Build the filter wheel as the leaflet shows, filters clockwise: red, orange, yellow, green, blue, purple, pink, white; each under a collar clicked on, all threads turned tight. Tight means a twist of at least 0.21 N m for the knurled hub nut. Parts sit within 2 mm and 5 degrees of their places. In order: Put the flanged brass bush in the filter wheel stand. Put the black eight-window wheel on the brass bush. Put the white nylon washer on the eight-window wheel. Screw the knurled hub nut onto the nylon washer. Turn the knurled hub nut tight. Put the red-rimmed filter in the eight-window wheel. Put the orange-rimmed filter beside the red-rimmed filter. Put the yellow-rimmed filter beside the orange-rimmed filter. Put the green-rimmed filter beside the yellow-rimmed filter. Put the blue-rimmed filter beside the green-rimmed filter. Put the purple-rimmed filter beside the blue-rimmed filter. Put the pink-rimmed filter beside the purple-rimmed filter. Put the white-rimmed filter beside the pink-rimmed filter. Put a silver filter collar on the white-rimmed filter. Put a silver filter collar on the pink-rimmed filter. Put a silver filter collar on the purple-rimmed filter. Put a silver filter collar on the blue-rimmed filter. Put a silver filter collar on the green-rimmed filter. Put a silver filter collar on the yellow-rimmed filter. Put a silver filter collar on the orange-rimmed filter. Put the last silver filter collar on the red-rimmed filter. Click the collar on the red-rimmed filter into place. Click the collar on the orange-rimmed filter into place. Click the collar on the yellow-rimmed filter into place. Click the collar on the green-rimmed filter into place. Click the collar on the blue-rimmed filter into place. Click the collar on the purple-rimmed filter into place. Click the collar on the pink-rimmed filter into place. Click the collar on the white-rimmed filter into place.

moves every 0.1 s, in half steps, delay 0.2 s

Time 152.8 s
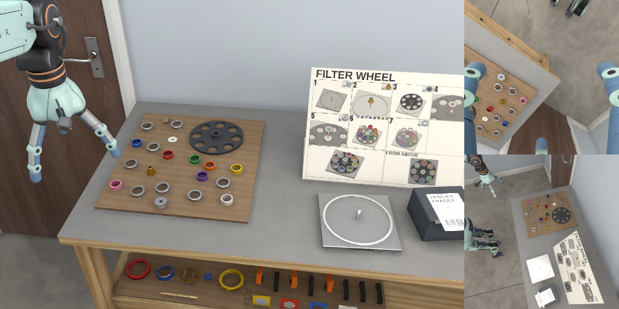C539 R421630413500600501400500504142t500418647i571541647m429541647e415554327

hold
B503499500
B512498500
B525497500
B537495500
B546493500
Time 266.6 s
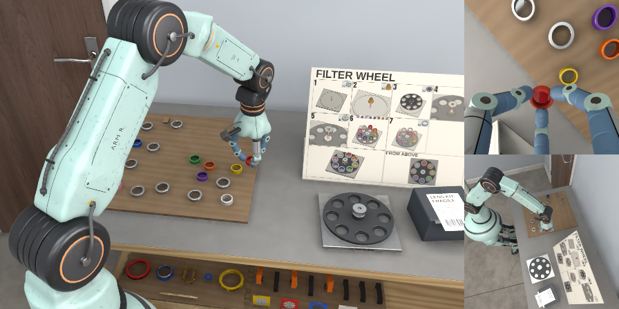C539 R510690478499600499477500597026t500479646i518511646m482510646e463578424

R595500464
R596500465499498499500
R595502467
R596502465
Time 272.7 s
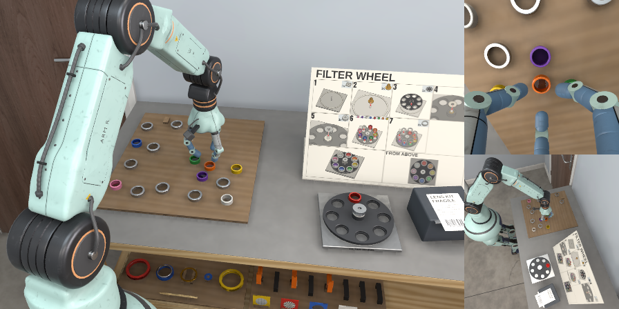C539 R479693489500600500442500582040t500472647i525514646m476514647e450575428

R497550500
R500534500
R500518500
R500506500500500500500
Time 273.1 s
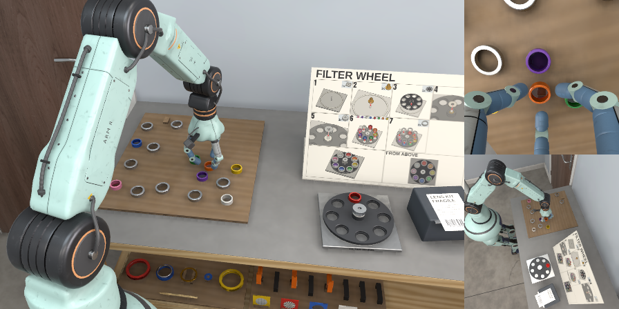C539 R478701489500600500442500582040t500472647i525514646m476514647e451579431

hold
hold
Rt500506500i496498500m504497500
hold
Rt500506500i496498500m504497500
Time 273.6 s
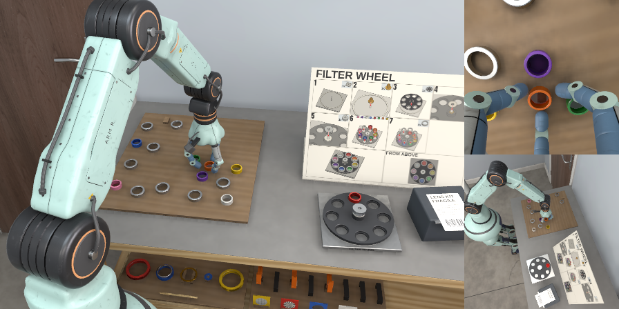C539 R478703489500600500443500582040t500472647i525514646m476514647e452580432

Rt500506500i496498500m505497500
Rt500501500i496498500m502499500
Ri496498500m500500499
Rt500502499i500499500m502498499
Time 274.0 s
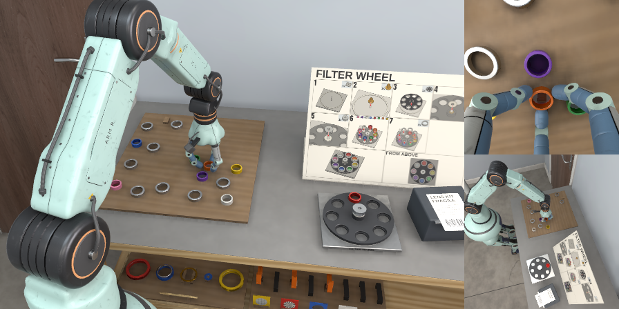C539 R478703489500600500443500582029t500479647i520512646m480512647e452580432

Rt500507497i497498498m507496497
Rt500510497i493496497m511494496
Rt500508497i492496496
Rm508493496
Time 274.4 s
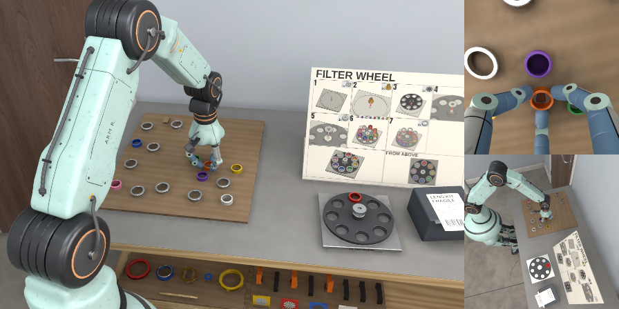C539 R478703489500600500443500582027t500479647i519511646m481512647e452580432

hold
R500498500
R500492500
R500482500
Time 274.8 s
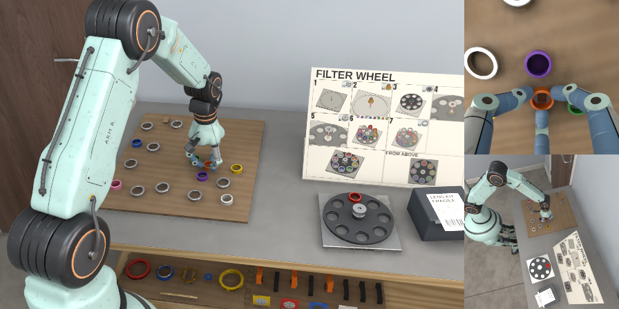C539 R478703489500600500443500582026t500480647i518511646m481511647e452580432

R503466500
R510450496
R540450484
R570462473
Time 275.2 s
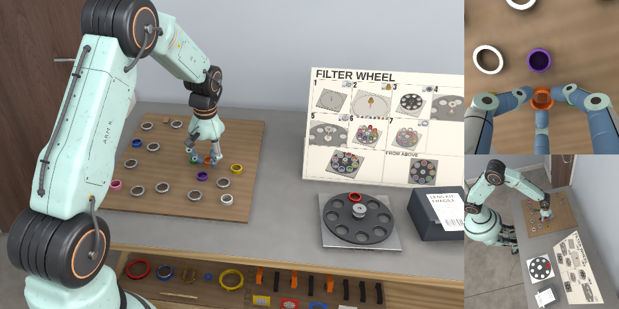C539 R479698489500600500442500582026t500480647i518511646m481511647e451578431

R590480468
R596492465
R596498465
R596500465
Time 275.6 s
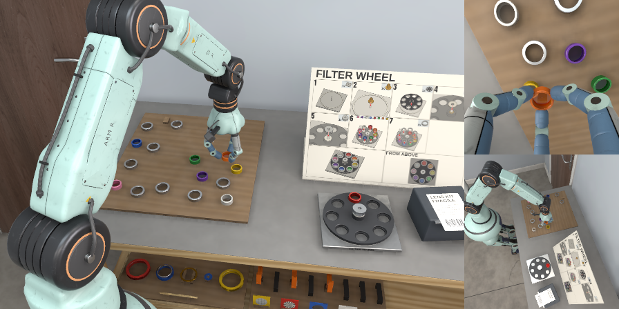C539 R494691483500600500442500582026t500480647i518511646m481511647e455575425

R598502464500500500500
R598502464
R596500465
R595500464
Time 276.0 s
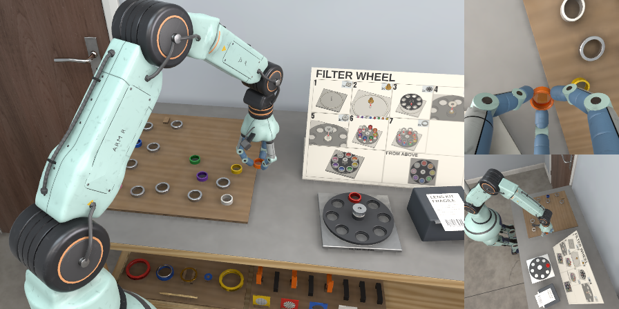C539 R515691475499600500442500582026t500480647i518511646m481511647e466578423

R598500464
R596500465
R598500464i493496497
R598502464
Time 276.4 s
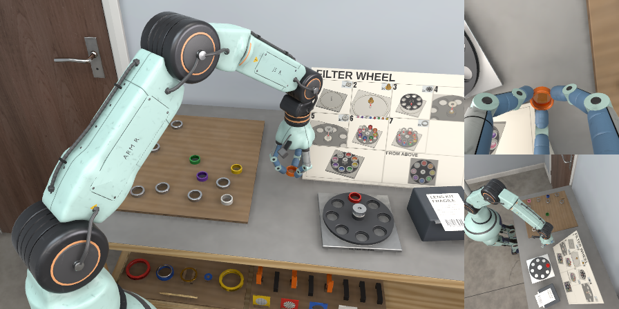C539 R536691467499600500442500582026t500480647i518511646m481511647e477583420

R596502465
R596500465
R598500464
R596502465
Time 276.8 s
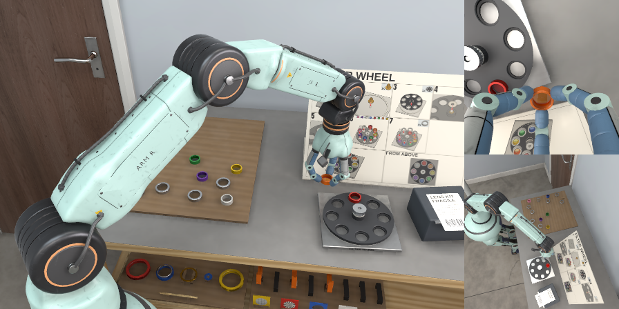C539 R558691459499600500442500582026t500480647i518511646m481511647e489592417

R586502469t500508497i492496497m509493496
R572500474t500509496i491495496m511493495
R553500481t500510496i490494496m512492495
R534502487i490494495
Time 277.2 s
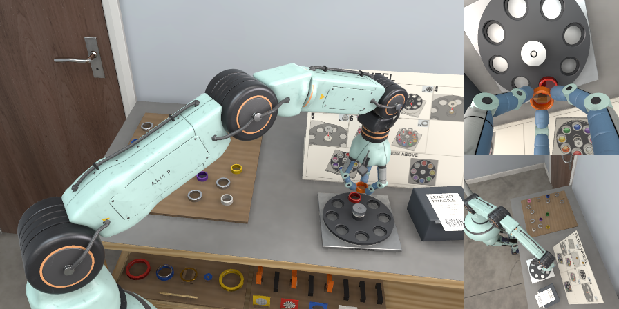C539 R577691451499600500442500582026t500480647i518511646m481511647e501607413

R517500492t500507497i493496497m508494496
hold
hold
hold
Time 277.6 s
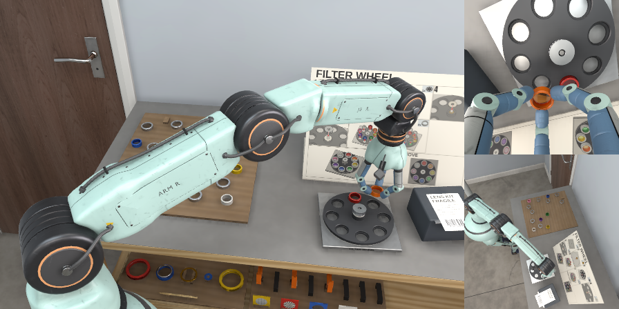C539 R584691448500600500442500582026t500480647i518511646m481511647e506616410

hold
hold
R501514501
R501528501
R501538499
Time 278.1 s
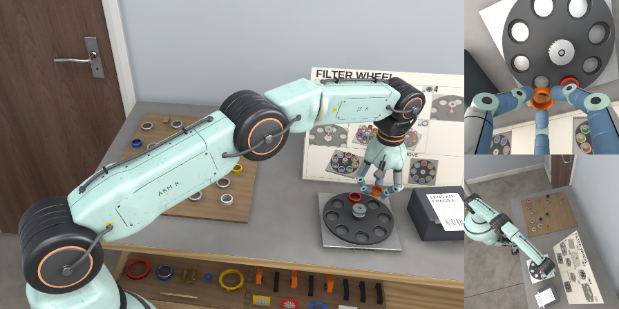C539 R583691448500600500442500582026t500480647i518511646m481511647e506616410

R500540500
R500532500
R500520500
R500508500
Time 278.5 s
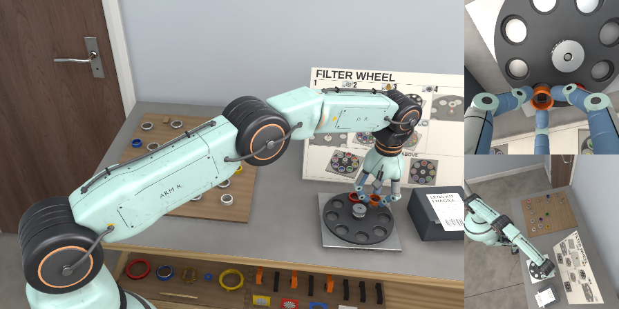C539 R584699449500600500442500582026t500480647i518511646m481511647e507620411

R500502500
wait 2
Rt500504499i496498499m504497499
Rt500499500i499500500m501500500
Rt500498500i502501500m498501500
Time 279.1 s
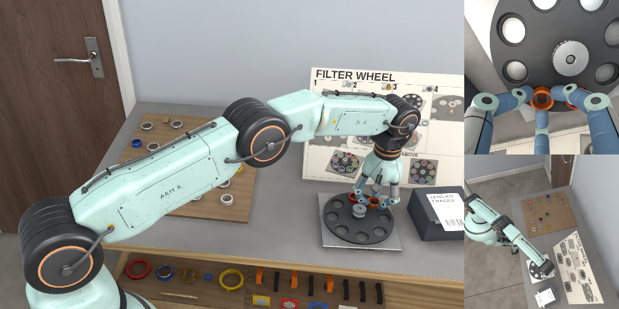C539 R584701448500600500442500582026t500480647i518511646m481511647e507620411

Rt500496500i504502500m496502500
Rt500493500i506503500m494503500
Ri504503500m495502500
Rt500497500i502501500m496502500
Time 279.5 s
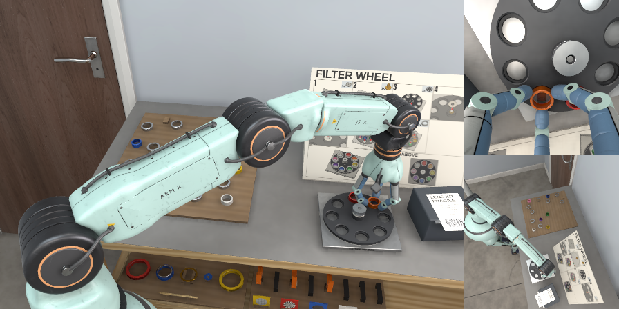C539 R584701448500600500442500582031t500477647i520512646m480513647e507620411

Rm499500500
R500492500
R500478500m501499500
R496464501
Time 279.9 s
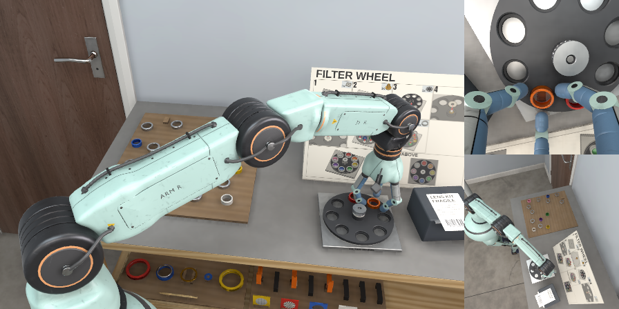C539 R584701449500600500442500582041t500472647i524514646m475515647e507621411

R486456505
R463460516500504500500
R430476530500514500500
R408490539500520500500
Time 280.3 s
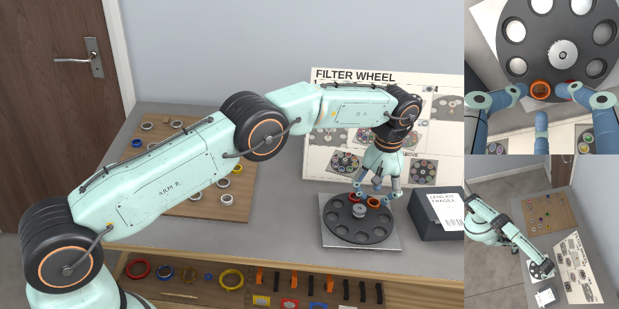C539 R582694449500600500442500582040t500472647i524514646m476514647e506616411

R401496540499520501500
R402500539499520501500
R405500539500520500500
R404500540500520500500
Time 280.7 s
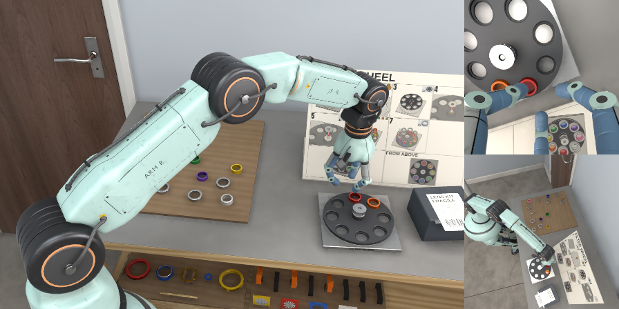C539 R565691457500600500453500588040t500472647i524514646m476514647e494598415

R404498540500520503500
R404500540500520503500
R405500539500520500500
R405500539500520500500
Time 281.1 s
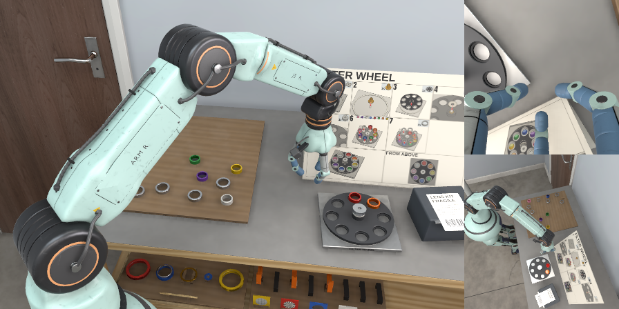C539 R544691466500600500467500594040t500472647i524514646m476514647e482588419

R404498540499520501500
R404500540500520503500
R405502539501520501500
R414506537500520500500
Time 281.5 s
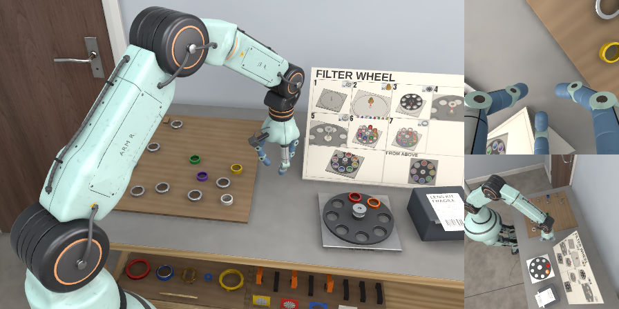C539 R523691475501600500482501598040t500472647i524514646m476514647e471581423

R424510533500520500500
R440512526501520501500
R457508518500520503500
R476504509499516501500
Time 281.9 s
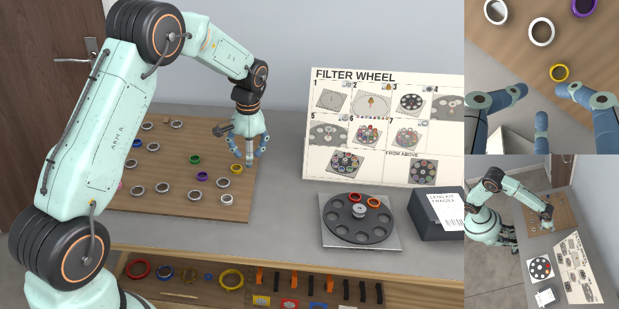C539 R504692483501600500498500600040t500472647i524514646m476514647e461579426

R491502503
hold
hold
R500526500
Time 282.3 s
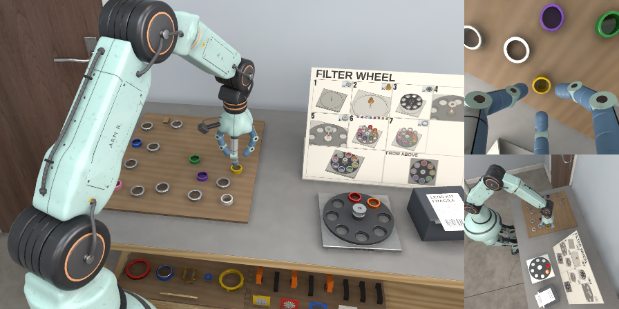C539 R498693486500600499509501600040t500472647i524514646m476514647e459579428

R499548501
R499548501
R499534501
R499520499
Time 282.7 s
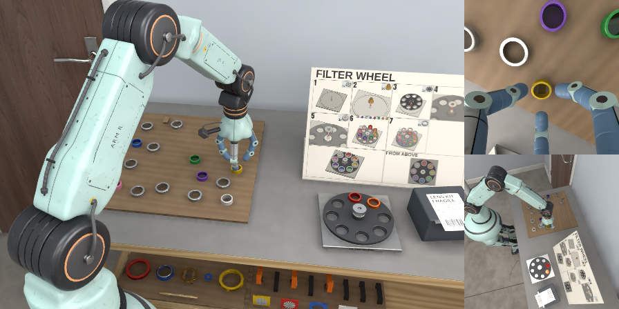C539 R497699486500600499509501600040t500472647i524514646m476514647e460581430

hold
hold
hold
Rt500506500i496498500m505497500
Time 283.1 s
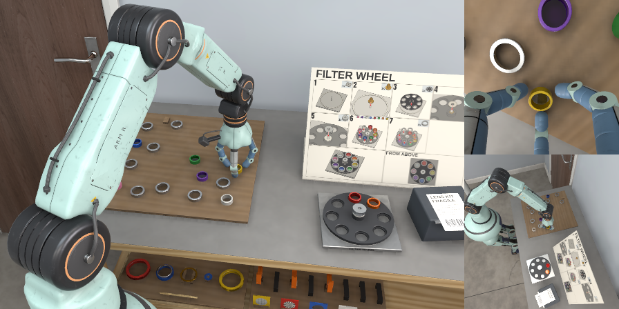C539 R497703486500600499508501600040t500472647i524514646m476514647e461583431

hold
Rt500506499i496498500m505497499
Rt500506499i496498500m505497499
Rt500501500i496498500m501500500
Ri496498500
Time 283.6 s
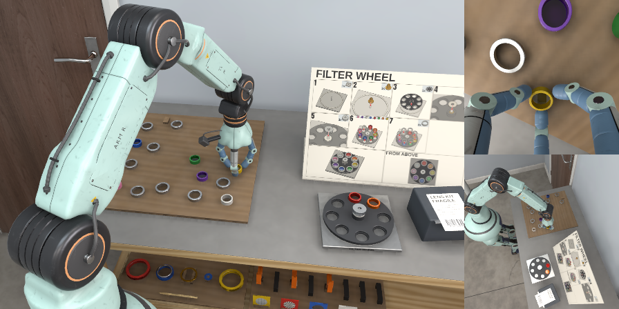C539 R497703486500600499508501600031t500477647i521512646m480512647e461583431

Rt500503499i498499499m503498499
Rt500507497i495497497m508495496
Rt500508497i494496497m509494496
Ri493496497
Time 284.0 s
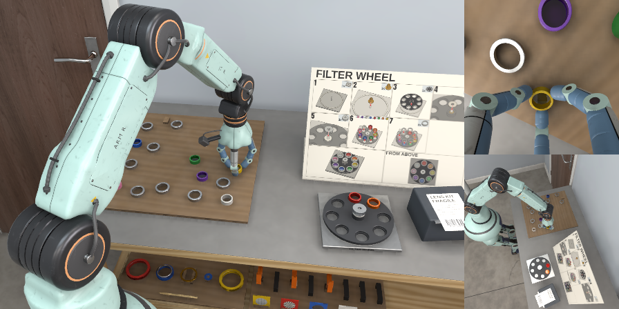C539 R497703486500600499508501600028t500478647i518511647m480512647e461583431

hold
hold
R500496500
R500488500
R501474499
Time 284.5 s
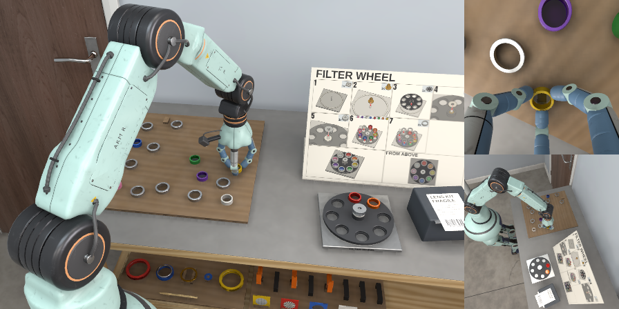C539 R497703486500600499508501600026t500480647i518511646m481511646e461583431

R504456499
R522450488500508500500
R553454472500522500500
R578468460500532500500
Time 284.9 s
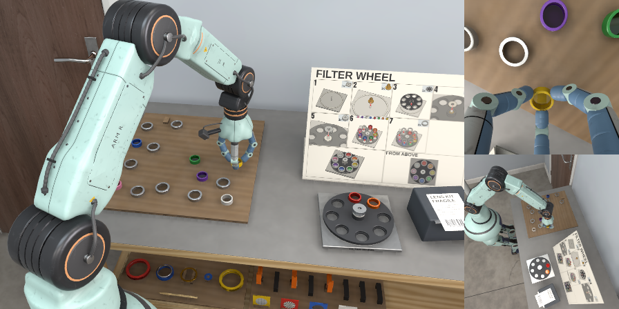C539 R498696485500600500509500600026t500480647i518511646m481511646e460581429

R589486455500534500500
R592498452500534500500
R592502452500534500500
R592502452500534500500
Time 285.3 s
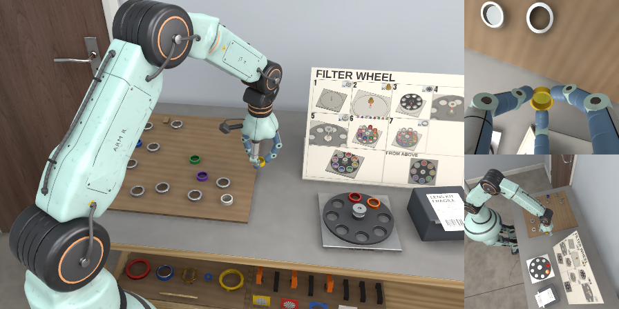C539 R515690476500600500532500595026t500480647i518511646m481511646e466579424

R592500452499536499500
R591500451499536499500
R592500452500534497500
R592502452500534500500
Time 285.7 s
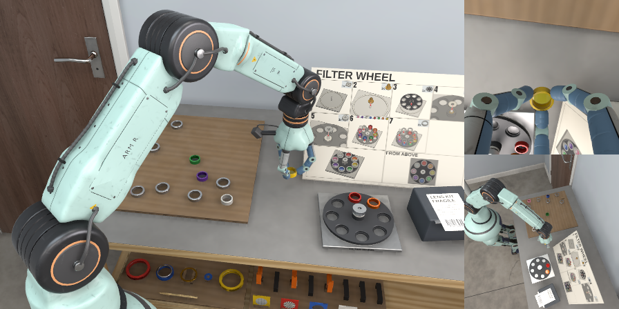C539 R535691466499600500556501583026t500480647i518511646m481511646e476582420

R592502452500534500500
R594500451499534499500
R594500451500534497500
R592500452500536497500
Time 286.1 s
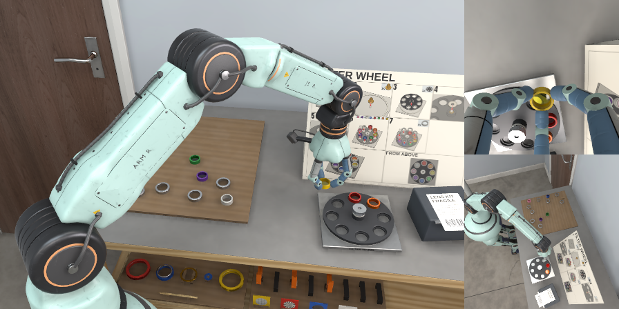C539 R555691455499600500575501566026t500480647i518511646m481511646e487589415

R591500454499534499500m508493496
R588500454500534500500
R576502462500534500500t500507497i493495497
R558502471499534499500t500508496i492495496m510493495
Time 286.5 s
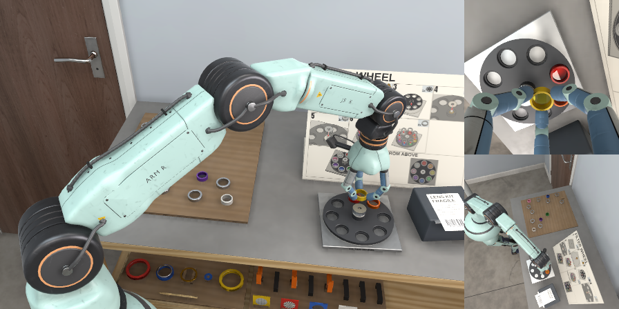C539 R575691444499600500590501544026t500480647i518511646m481511646e499600410

R540502479500534497500t500509496i491494496m511493495
R524500488500528497500t500508497i492495497m509494496
Rt500506498i494496498m508495497
R503500500
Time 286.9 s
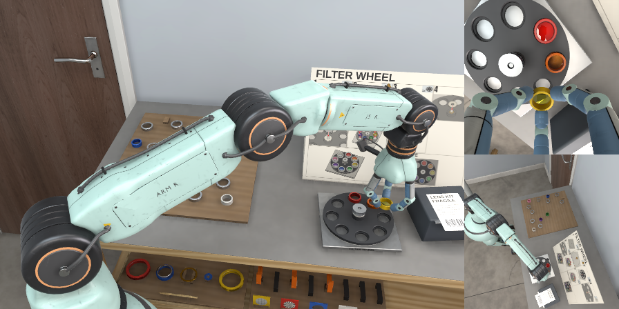C539 R587691438500600500598500520026t500480646i518511646m481511646e507612405

R500500500i494496497
hold
R499506501
R500518503
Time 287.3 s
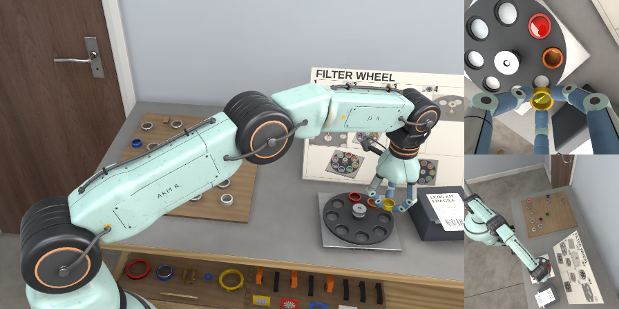C539 R587691437500600500599500517026t500479647i518511646m481511647e508614405

R500530503
R500540503
R499538501
R500528500
